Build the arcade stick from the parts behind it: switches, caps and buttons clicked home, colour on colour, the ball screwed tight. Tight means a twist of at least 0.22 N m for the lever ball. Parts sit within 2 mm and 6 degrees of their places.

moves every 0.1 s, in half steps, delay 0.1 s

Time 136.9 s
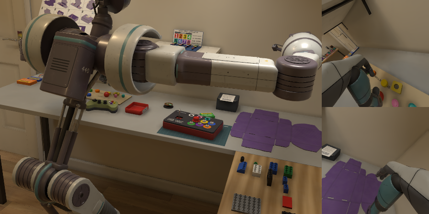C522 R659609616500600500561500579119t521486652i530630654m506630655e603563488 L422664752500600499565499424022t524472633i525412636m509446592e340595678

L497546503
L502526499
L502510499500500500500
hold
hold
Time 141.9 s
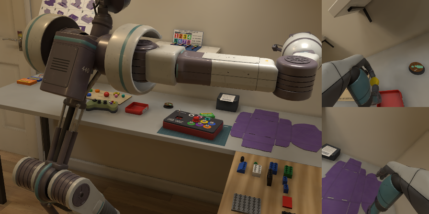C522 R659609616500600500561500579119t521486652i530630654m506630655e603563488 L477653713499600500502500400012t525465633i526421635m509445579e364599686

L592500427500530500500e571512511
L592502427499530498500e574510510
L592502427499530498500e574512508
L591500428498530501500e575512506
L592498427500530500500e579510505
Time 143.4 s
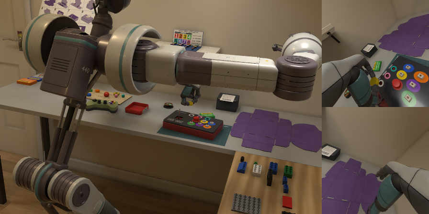C522 R659609616500600500561500579119t521486652i530630654m506630655e603563488 L547653656499600500429500430012t525465633i526421635m509445579e424604686

L571538444499526498500e557516476
L548552460499520498500
L527550479499512498500
L512540490499508498500
L502524499
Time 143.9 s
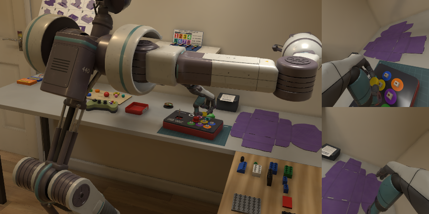C522 R659609616500600500561500579119t521486652i530630654m506630655e603563488 L563662643499600500416500445012t525465633i526421635m509445579e437608680

hold
hold
hold
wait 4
L502502499
L504506501
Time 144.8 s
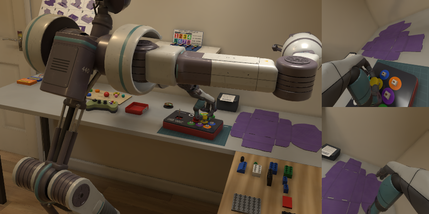C522 R659609616500600500561500579119t521486652i530630654m506630655e603563488 L563665643500600500416500446012t525465633i526421635m509445579e437610680

L503510501
L500512500
L500512500
L500510500
L501506502
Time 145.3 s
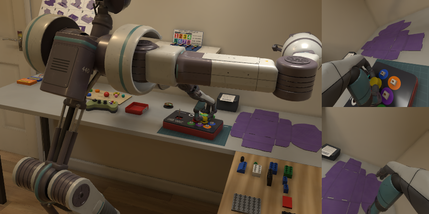C522 R659609616500600500561500579119t521486652i530630654m506630655e603563488 L563668643500600500416500446012t525465633i526421635m509445579e437611679

L500506500
hold
L500502500
hold
hold
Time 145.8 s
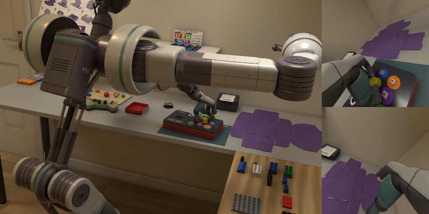C522 R659609616500600500561500579119t521486652i530630654m506630655e603563488 L564669643500600500416500446012t525465633i526421635m509445579e437612679

hold
Lt500496499i501506498
Lt500501500i500501500
Li500499500
hold
Lt500501500i500499500
Li500499500
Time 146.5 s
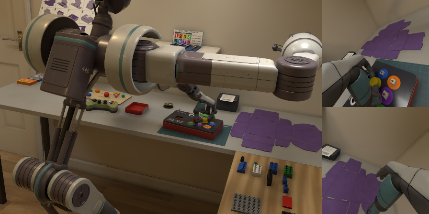C522 R659609616500600500561500579119t521486652i530630654m506630655e603563488 L564669643500600500416500446014t525466633i526419635m509445579e437612679

Lt500505500i499496500
Lt500505500i499495499
Lt500503500m500500502
Lt500499500i500498500m500501507
Lm500500507
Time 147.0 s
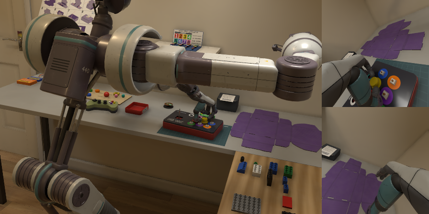C522 R659609616500600500561500579119t521486652i530630654m506630655e603563488 L564669643500600500416500446021t524472633i525414635m509445580e437612679

Lm500500508
L500492500m499500507
L500480500e502484506
L492474494m500500503e499480509
L477476486
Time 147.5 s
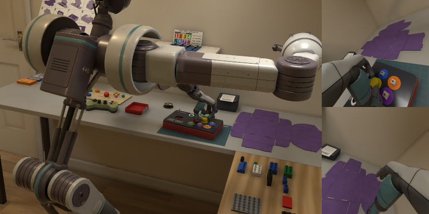C522 R659609616500600500561500579119t521486652i530630654m506630655e603563488 L563667643500600500416500446020t524470633i525414635m508446592e437611679

L469486480
L472492484
L482500491
L492502496
hold
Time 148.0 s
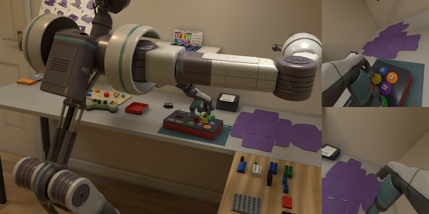C522 R659609616500600500561500579119t521486652i530630654m506630655e603563488 L558664640501600500416501446020t524470633i525414635m509446593e434609681

hold
hold
hold
L500506500
L500514500
L500526500
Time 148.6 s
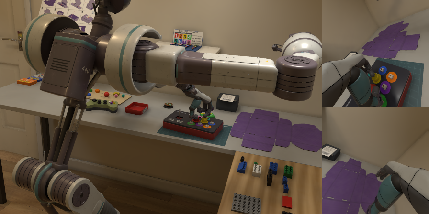C522 R659609616500600500561500579119t521486652i530630654m506630655e603563488 L558664639500600500416500446020t524470633i525414635m509446593e434610681

L501532502
L500534500i499499502
L497534499
L497534497i499497505
Li499496506
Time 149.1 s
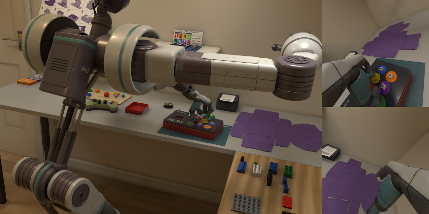C522 R658609616500600500561500579119t521486652i530630654m506630655e603563488 L558667640503600501416503446018t524470633i526416631m509446593e433612680

Li498495507
Li498494508
hold
L497526497t500502500i498491509e506498498
L497516497i497490509e509492501
L494492500i497489509e508484504
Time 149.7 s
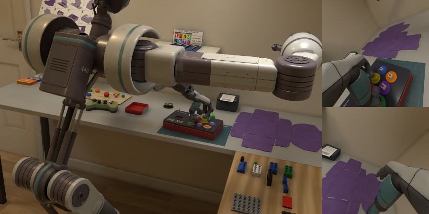C522 R658609615500600500561500579119t521486652i530630654m506630655e603563488 L558666640504600501416504446019t525470633i526416632m509446593e432612680

L490464503498498507500e503476510
L475444520497494505500i498490505e487464519
L451436536499492503500i500500498e458462528
L422452554499492503500i502506495e426470532
L407470565501492502500i502507495e404482528
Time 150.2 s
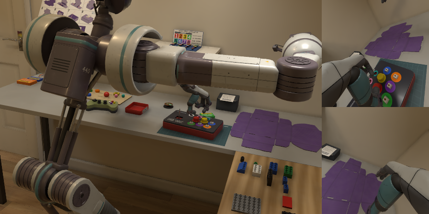C522 R659609616500600500561500579119t521486652i530630654m506630655e603564488 L553657643501600500417501444026t524472633i523405641m509446593e429606684

L402490568501490502500i501504497e395486525
L402500568501490502500e391488520
L404502568498490501500e389488514
L404502568498490501500e387488508
L402500568500488500500e388486504
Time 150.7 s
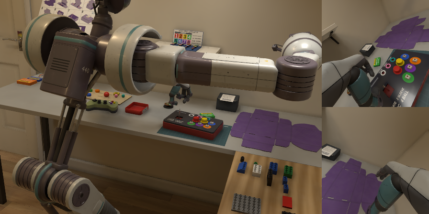C522 R659609616500600500561500579119t521486652i530630654m506630655e603563488 L530653659501600500422501437022t524472633i525412635m509446593e403602690

L402500568501490502500e391482499
L402502568499490503500e391480494
L404500570498490501500e391480488
L404502568500490500500e392480483
L404500568500490500500e395478478
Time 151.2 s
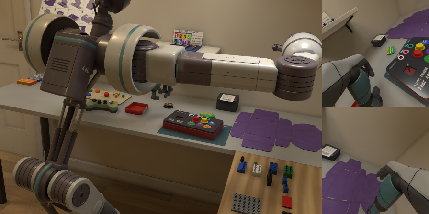C522 R659609616500600500561500579119t521486652i530630654m506630655e603563488 L505653677500600500428500431022t524472633i525412635m509446593e375598689

L402500568500488500500e395476474
L402500568500488500500e401474470
L402502568501490502500e404474467
L404500568500490500500e407472464
L404500568500490500500e413472462
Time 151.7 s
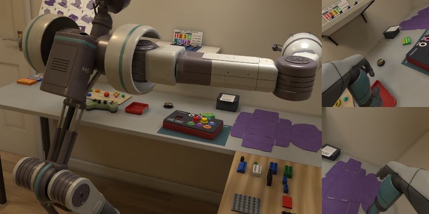C522 R659609616500600500561500579119t521486652i530630654m506630655e603563488 L481653694500600500435500424022t524472633i525412635m509446593e349592683

L404500568498490501500e418472461
L403500570500490500500e424472459
L403500570500490500500e428472458
L402502568500490500500e434474458
L404500568500490500500e441474458
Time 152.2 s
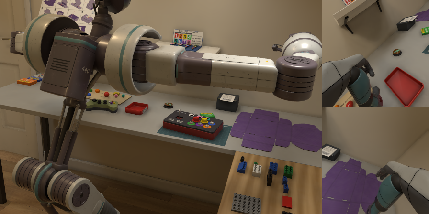C522 R659609616500600500561500579119t521486652i530630654m506630655e603564488 L457653711500600500441500419022t524472633i525412635m509446593e328585673

L402500568500488500500
L404500568500488500500
L402502568500490500500
L404500568500490500500
L404500568500490500500
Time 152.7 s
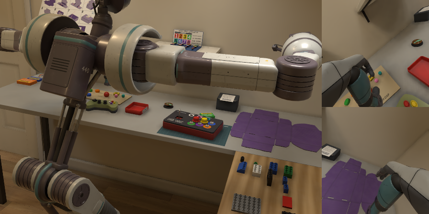C522 R659609616500600500561500579119t521486652i530630654m506630655e603563488 L433653728500600500449500414022t524472633i525412635m509446593e314579663

L404500568500490500500
L402500568501490502500
L404498568503490501500e476482476
L404500568502490499500e481484481
L404500568500488500500e484486484
